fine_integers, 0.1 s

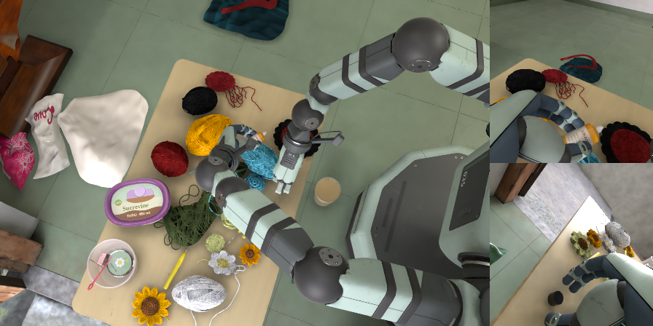R 467 27 324, -1 1 -100, 9 100 1, 37, tips 13 15 104, 20 64 105, 5 64 105, -9 34 56. L 572 -12 411, -60 -47 -65, -75 60 27, 15, tips 12 -26 104, 20 -52 105, 5 -54 105, -9 -36 47. Camera 456 366 1424, 11 -29 -95, -94 -35 0
46691,2678,32359,-1404,-31328,-121,3667,1264,1488,10428,1981,6404,10517,505,6425,10489,-863,3403,5571,57235,-1172,41101,11145,-19915,1575,1469,1171,-2566,10412,1988,-5158,10470,505,-5432,10539,-853,-3632,4688

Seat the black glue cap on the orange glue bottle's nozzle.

46647,2633,31471,-1412,-31346,-117,3661,1275,1470,10429,1985,6363,10522,510,6391,10503,-865,3403,5581,57228,-1154,41133,11142,-19915,1578,55,1349,-4801,9583,1832,-4243,10168,435,-4085,9890,-851,-3635,4681
